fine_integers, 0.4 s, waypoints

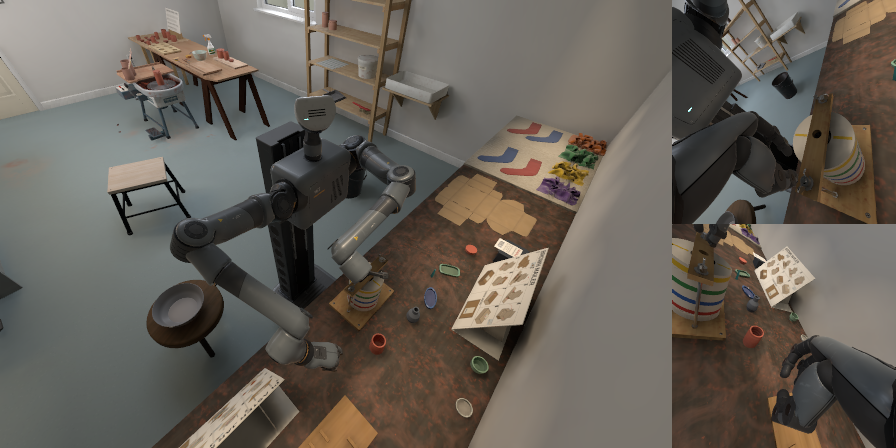R 471 -408 942, 0 2 -100, 71 70 1, 7, tips 17 30 108, 25 63 109, 6 44 75, -13 40 66. L 372 -138 1003, 0 -1 -100, 65 -76 1, 11, tips 17 -28 124, 25 -65 125, 6 -44 75, -13 -40 67. Base. Camera 659 -635 1859, -42 55 -72, 77 64 4
47134,-40761,94209,-12160,-28918,-265,716,1744,2954,10796,2537,6263,10920,560,4377,7451,-1308,3991,6627,37233,-13762,100337,29396,10828,9,1057,1711,-2759,12391,2516,-6532,12532,560,-4401,7476,-1309,-4005,6663,0,0,0

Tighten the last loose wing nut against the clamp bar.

47192,-40638,94174,-12083,-28951,-291,746,1737,2962,10794,2552,6168,10915,560,4378,7461,-1326,3989,6637,37752,-9269,101183,25340,18484,-125,1159,1728,-2777,12391,2489,-6535,12479,560,-4422,7519,-1325,-3995,6662,5,0,11
